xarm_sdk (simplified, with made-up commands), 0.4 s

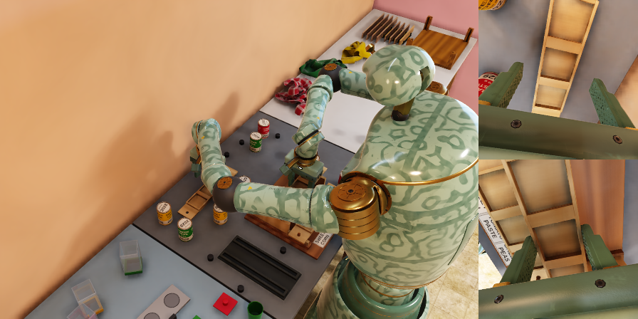R 340 -2 110, 0 0 -100, 100 -1 0, 56. L 623 111 64, 0 0 -100, 100 1 0, 85. Base. Camera -32 890 1142, 41 -59 -70, -82 -58 2
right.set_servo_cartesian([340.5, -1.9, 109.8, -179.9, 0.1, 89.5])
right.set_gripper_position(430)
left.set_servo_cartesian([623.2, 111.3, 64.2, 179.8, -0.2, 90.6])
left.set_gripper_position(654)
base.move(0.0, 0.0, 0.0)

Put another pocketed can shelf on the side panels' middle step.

right.set_servo_cartesian([340.7, -1.5, 93.7, -179.7, 0.0, 89.5])
right.set_gripper_position(353)
left.set_servo_cartesian([623.3, 111.3, 64.1, 179.8, -0.2, 90.6])
base.move(0.3, -0.2, 0.0)
